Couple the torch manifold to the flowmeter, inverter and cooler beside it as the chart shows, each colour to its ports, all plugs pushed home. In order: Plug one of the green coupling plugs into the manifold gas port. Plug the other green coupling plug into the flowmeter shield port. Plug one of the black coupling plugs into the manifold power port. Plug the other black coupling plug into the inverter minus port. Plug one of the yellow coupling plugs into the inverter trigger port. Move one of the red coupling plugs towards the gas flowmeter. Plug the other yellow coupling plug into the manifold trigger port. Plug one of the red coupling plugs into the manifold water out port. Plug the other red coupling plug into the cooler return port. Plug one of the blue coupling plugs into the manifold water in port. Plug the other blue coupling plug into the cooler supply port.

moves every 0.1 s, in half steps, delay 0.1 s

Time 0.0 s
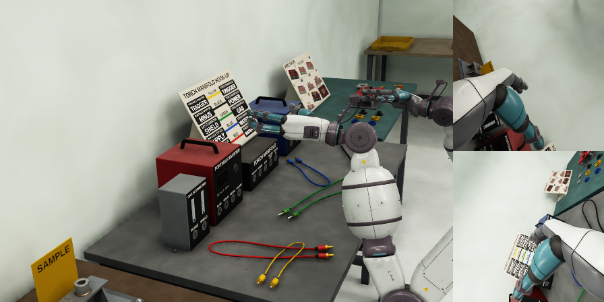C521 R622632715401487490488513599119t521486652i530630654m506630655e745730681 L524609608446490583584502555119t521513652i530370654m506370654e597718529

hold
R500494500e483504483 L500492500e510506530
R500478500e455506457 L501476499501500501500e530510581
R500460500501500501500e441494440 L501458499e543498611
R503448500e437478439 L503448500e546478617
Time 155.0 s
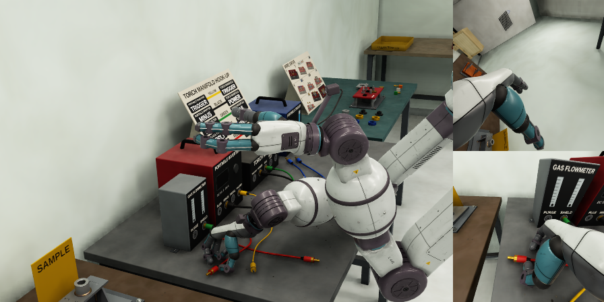C521 R479721588469591472437502577017t524531633i525584635m509554593e609687647 L490583510413490549549502587119t521514652i530370654m506370654e594694535

R501470501497502503500i500503501
R507452504494500506500i500501500
R514446505493500507500i500500499
R519454507494500506500
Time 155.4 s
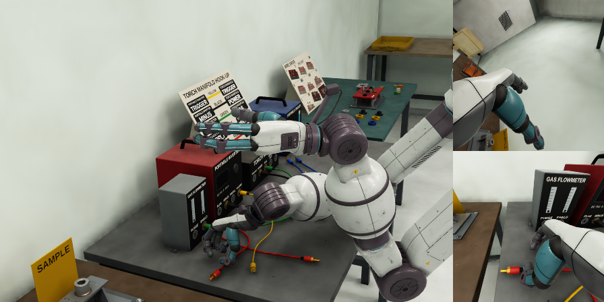C521 R480713589466589469437502578019t524531633i525587636m509554593e609686649 L490583510413490549549502587119t521514652i530370654m506370654e594694535

R517468505496500504500i500499500
R511486503497500503500
R503498500
hold
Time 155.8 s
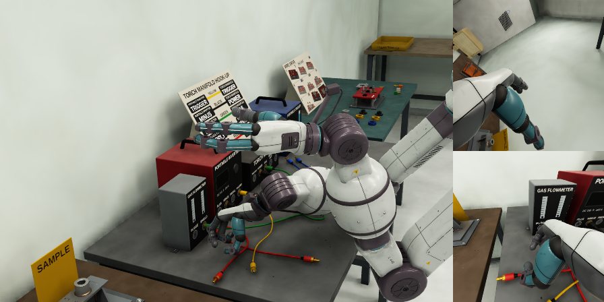C521 R483707589463587467437503578019t524531633i525586635m509554593e612688652 L490583510413490549549502587119t521514652i530370654m506370654e594694535

hold
hold
R504502501500498500500
R516506501497492500500
R530512504494484500500e536516523
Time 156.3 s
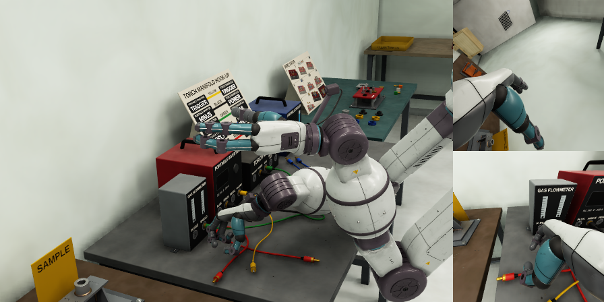C521 R483707589463587467437503577019t524531633i525586635m509554593e612688653 L490583510413490549549502587119t521514652i530370654m506370654e594694535

R545514508492478500500e554526527
R558512509490474502500e567532531
R565510510490472504500e577534535
R568502513490472507500e581530537
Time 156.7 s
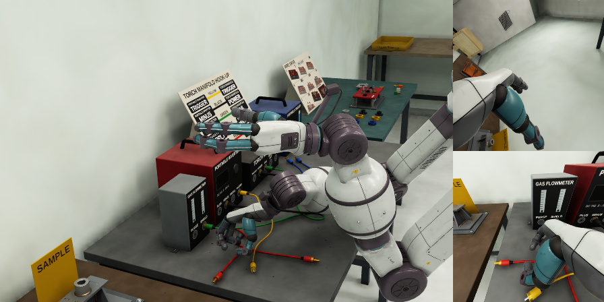C521 R492710590469585457426506567018t524531633i525586635m509554593e623693658 L490583510413490549549502587119t521514652i530370654m506370654e594694535

R565494516492472509500e580524535
R560490513495476509500e573520531
R548490510495482509500e558514526
R534492508494488506500e541508518
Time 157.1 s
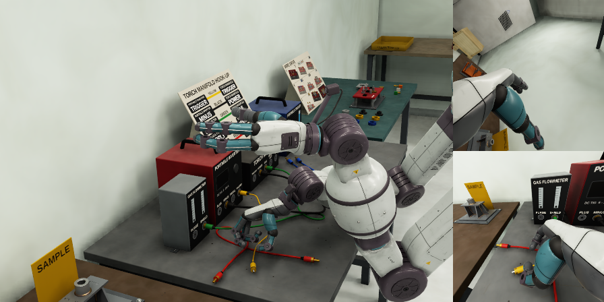C521 R508709592473580447413504549018t524531633i525586635m509554593e642699667 L490583511414490549549502587119t521514652i530370654m506370654e594694535

R517496505497492503500e521504509
R504500501e506502503
hold
hold
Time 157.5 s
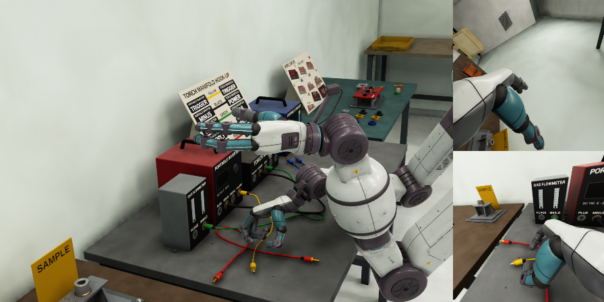C521 R512708593474579444411502545018t524531633i525586635m509554593e645700668 L490583510413490549549502587119t521514652i530370654m506370654e594694535

hold
R493506490500492500500t500503500i500497500
R485514478500482500500t500503499i500497499m500500499
R480520472500474500500t500501500i500499500m499500500
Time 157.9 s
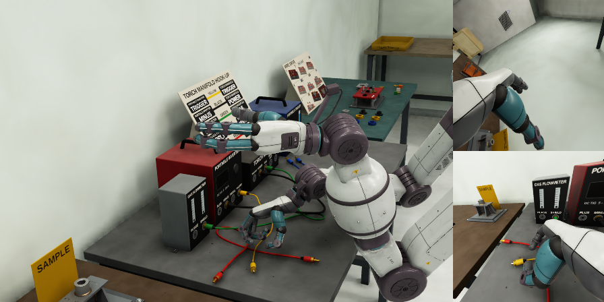C521 R510708592477579443409502541017t524532633i525584635m509554593e643698669 L490583510413490549549502587119t521514652i530370654m506370654e594694535

R480524475497470500500i500498500
R481526479497470500500t500504499i501495499m500500498
R487528482499470501500t500499500i500499500m500500501
R488528486499470501500t500501500i500501500
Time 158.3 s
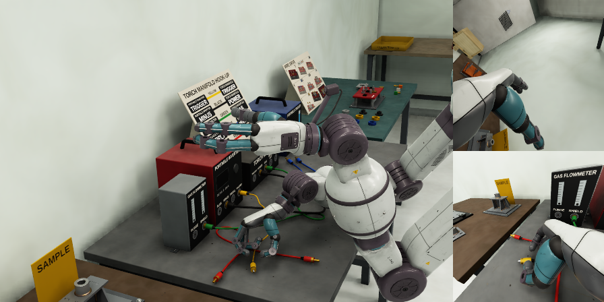C521 R507714586490579439402503520012t524535633i526580635m508554592e636693673 L490583510413490549549502587119t521514652i530370654m506370654e594694535

R490530490499472499500t500499501
R491524495499476499500
R496522499499480501500
R499518499499486501500e485482513
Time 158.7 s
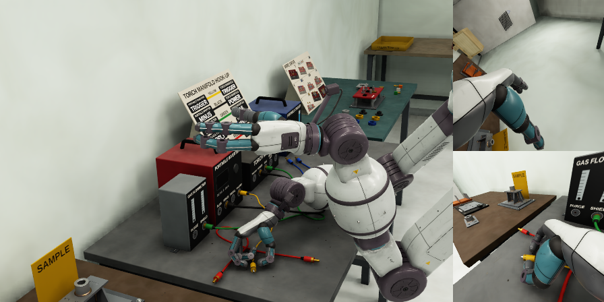C521 R506719584501578438400503503014t524534633i526582635m508554593e631689676 L490583510413490549549502587119t521514652i530370654m506370654e594694535

R500512500499490499500e487486510
R500510500499494499500
R500510500
Ri499501501
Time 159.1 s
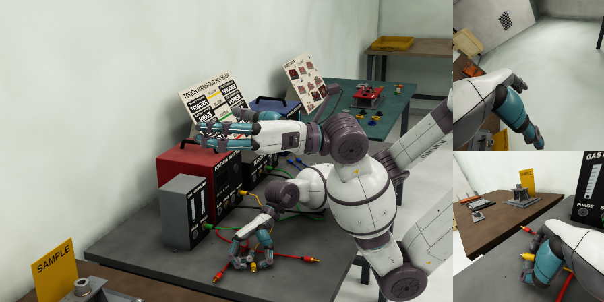C521 R505721584505578437400502494014t525534633i526582634m508554593e628687678 L490583510413490549549502587119t521514652i530370654m506370654e594694535

R500508500501500499500t498500500
hold
Ri499501502
Rt499502500i500500502
R506506500t499505500i500496501
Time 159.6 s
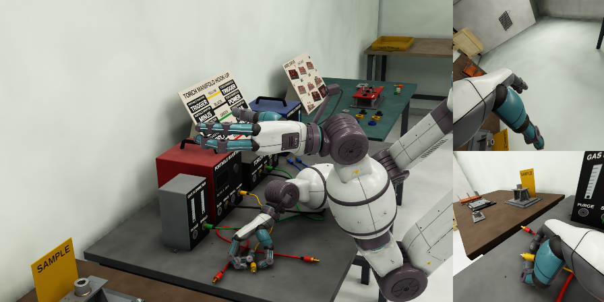C521 R505721584505578438400502494014t525534633i526582635m508554593e628687678 L490583510413490549549502587119t521514652i530370654m506370654e594694535

R508504500
Ri501495500
Ri501495500
R501504499i501495500
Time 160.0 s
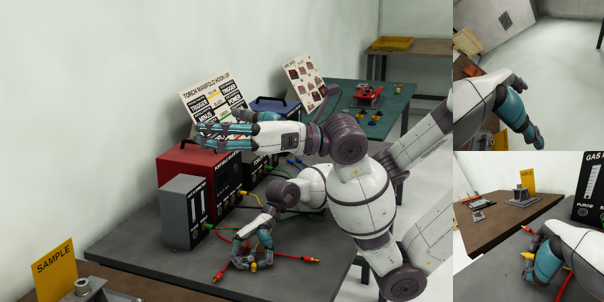C521 R506721584505578438400502494007t525538633i527578635m508554593e629687678 L490583510413490549549502587119t521514652i530370654m506370654e594694535

Rt500501500i500495500
Rt500502500i500495500
Rt499503500i500495500
Rt500501499i500498499m500500499
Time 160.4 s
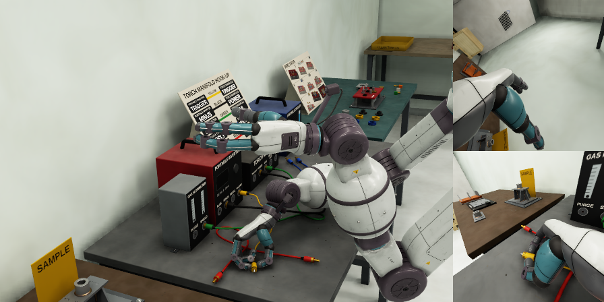C521 R506721584506578438400502494003t525539633i527573636m508554593e629687678 L490583510413490549549502587119t521514652i530370654m506370654e594694535

Rt500506498i501495497m500500497
Rt501511495i502490494m501499496
R500500500t501512495i502489494m501500496
R500494500i502489495m500500496
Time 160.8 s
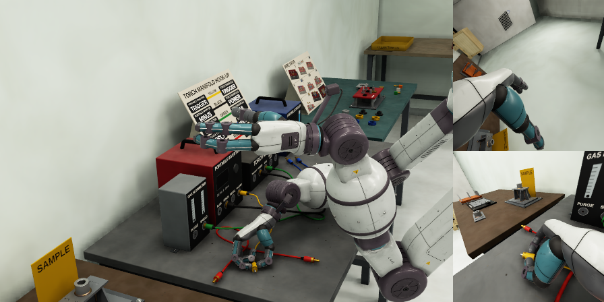C521 R507721584506578438400503494001t524541632i527571634m509554590e629687678 L490583510413490549549502587119t521514652i530370654m506370654e594694535

R499486499t501509497i502491496m500500496
R500478500t501506499i501494498m500500496
R500464500t501504499i501495498m500500496
R500450500m500500496
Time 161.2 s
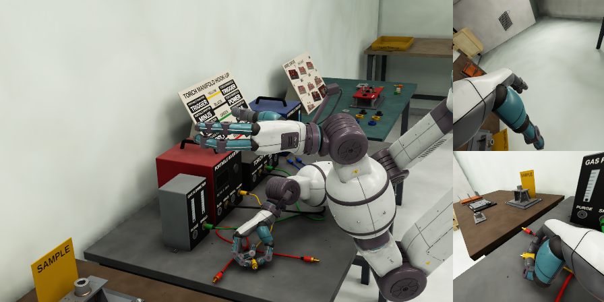C521 R506716584506578438400503494001t524541633i527571635m509554585e628686679 L490583510413490549549502587119t521514652i530370654m506370654e594694535

R501444499t501505498m500500496
R501448499m500500496
R500468500
R499488501m500501498
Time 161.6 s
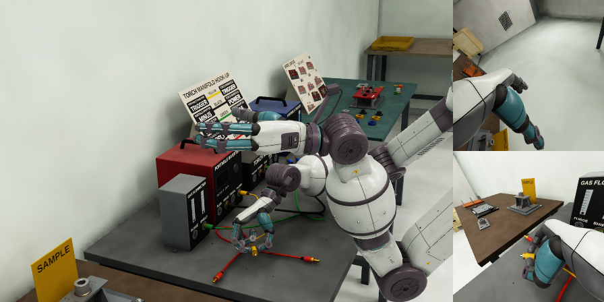C521 R506706584506578438400502494001t523541633i527571635m509554580e626684680 L490583510413490549549502587119t521514652i530370654m506370654e594694535

hold
hold
R507496515500504500500t502506498
R515492534500510503500t502507497i501493496
R521488551500522503500
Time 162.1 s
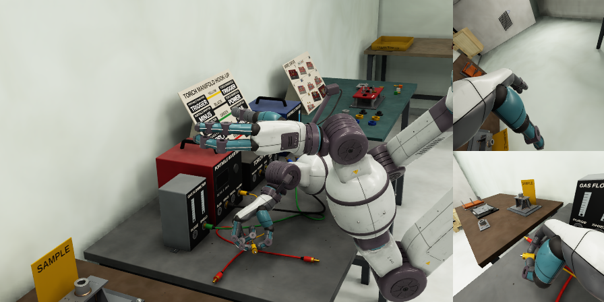C521 R507705586504578438400502496002t524541633i527571635m509555579e629684683 L490583510413490549549502587119t521514652i530370654m506370654e594694535

R528488557499532504500t501508497i501492496
R532488564500536506500t501509497i501491496
R535490564503536506500t502511496i502490495
R535490567503538506500t502512495i502488494e574522510
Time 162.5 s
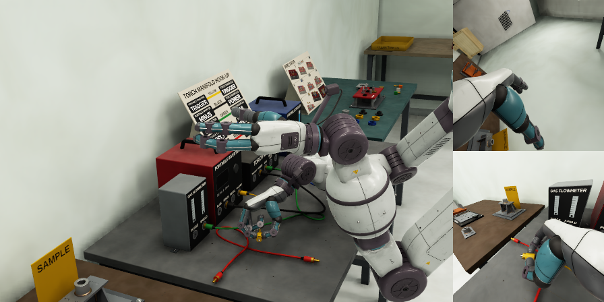C521 R513702599487578439402499520001t523541633i527571635m509555579e644689687 L490583511414490549549502587119t521514652i530370654m506370654e594694535

R535494570503538506500t503514494i503487493
R537494571503538506500t503515493i503485492
R538494573504538504500t503517492i503484491
R538494573504538504500
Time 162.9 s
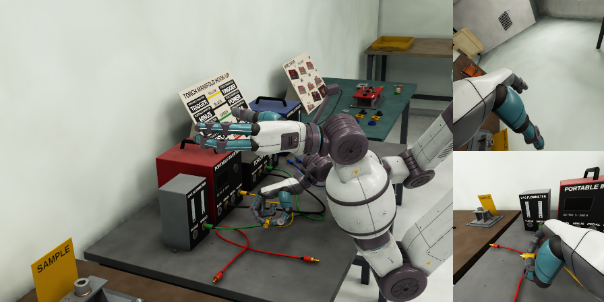C521 R519700613469578445410495543001t523542633i528571635m509555579e656692687 L490583510414490549549502587119t521514652i530370654m506370654e594694535

R537496574504538504500e563518489
R538498576504538504500e559516488
R538498576506538503500e555518483
R538502576506538503500e551518479
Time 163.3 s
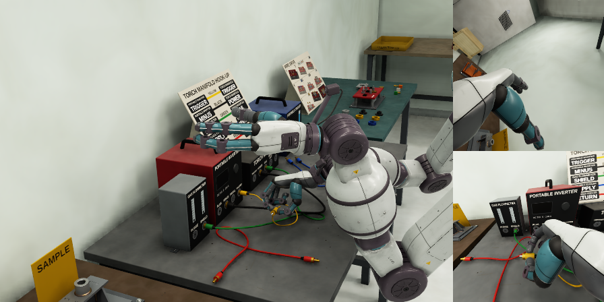C521 R528699632451578460428490569001t523542633i531570635m509555579e674697684 L490583510414490549549502587119t521514652i530370654m506370654e594694535

R534500577506538503500e545516477
R534502577506538503500e538516475
R533502576507538501500e533516474
R531504574507538501500t505517491e525516471
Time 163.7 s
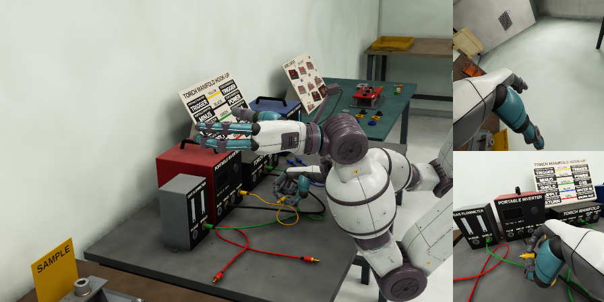C521 R534698648442577475447487584001t522542633i531570635m509555579e681699681 L490583510413490549549502587119t521514652i530370654m506370654e594694535

R527502576507540501500e516514471
R525508574507540498500e509516470
R521506573508538500500e501516470
R518510570508538500500e494516469
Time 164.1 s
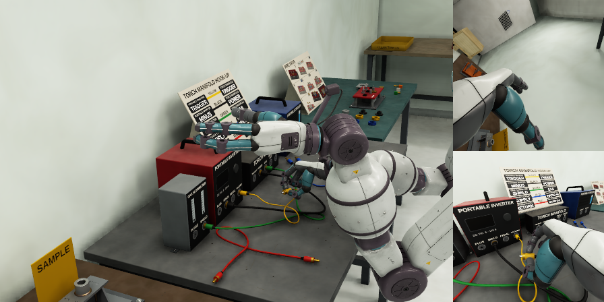C521 R540699665437577496472483595001t523542633i531570636m509555579e686702676 L490583510413490549549502587119t521514652i530370654m506370654e594694535

R515510570506540500500e485516469
R511508566506540500500e475514471
R507512565507540498500e468512472
R501512562508538497500e458512471
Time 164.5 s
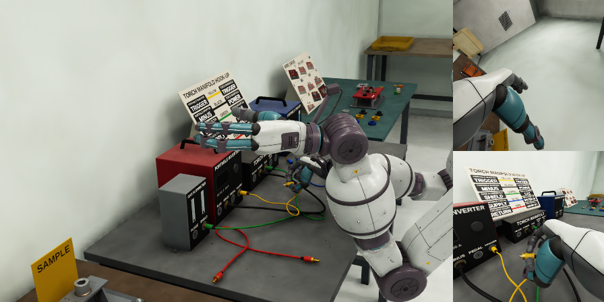C521 R544701683439577519503478598001t523542633i531570636m509555579e682706669 L490583510413490549549502587119t521514652i530370654m506370654e594694535

R497512561507538496500t506518491e450510471
R491516555506538497500e441508471
R487514554506540497500e433504474
R480518550507540496500e425502475
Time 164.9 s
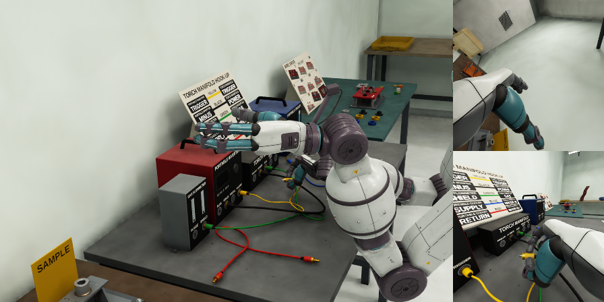C521 R544703695446576536526474593001t524542633i531571636m509555579e674707665 L490583510413490549549502587119t521514652i530370654m506370654e594694535

R474518547507538496500e420498476
R464520546504530496500e423492482
R456520543503520497500e431488491
R458520535501510499500e446488498
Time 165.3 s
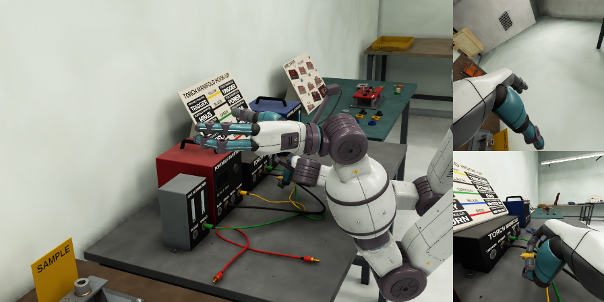C521 R540706707460576552549470582001t524542633i531571636m509555579e659707660 L490583510413490549549502587119t521514652i530370654m506370654e594694535

R467518523500504500500e466492501
R480506512
hold
Rt505516492i499485491
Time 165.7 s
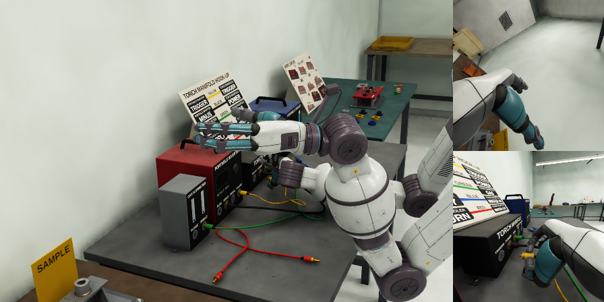C521 R533710713463575554553469579001t524542633i531571636m509555579e650705660 L490583511413490549549502587119t521514652i530370654m506370654e594694535

R500500500t505512494i499489493m500501499
Rt504508497i499493496
Rt502508497
hold
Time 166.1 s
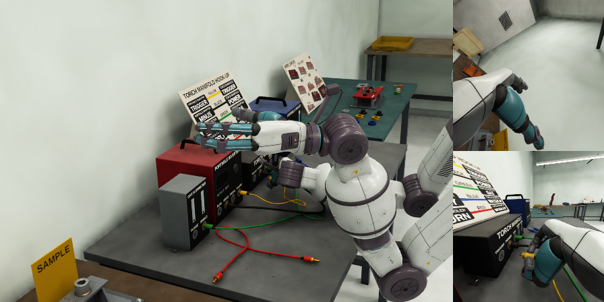C521 R533710713463575554553470579001t527542633i527571636m509556578e650705660 L490583510413490549549502587119t521514652i530370654m506370654e594694535

hold
R489502506499496499500
R479504513500492497500
R472504518499486496500
